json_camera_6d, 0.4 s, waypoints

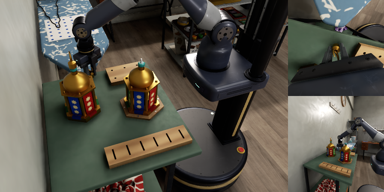R -236 -96 1063, 0 73 68, 63 -53 57, 25. Base. Camera 683, 0 -73 -68
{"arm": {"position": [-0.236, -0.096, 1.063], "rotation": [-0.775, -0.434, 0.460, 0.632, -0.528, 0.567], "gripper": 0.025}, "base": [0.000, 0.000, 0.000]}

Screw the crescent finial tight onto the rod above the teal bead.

{"arm": {"position": [-0.161, -0.140, 0.949], "rotation": [-0.786, -0.423, 0.451, 0.619, -0.538, 0.572], "gripper": 0.000}, "base": [0.000, 0.000, 0.000]}
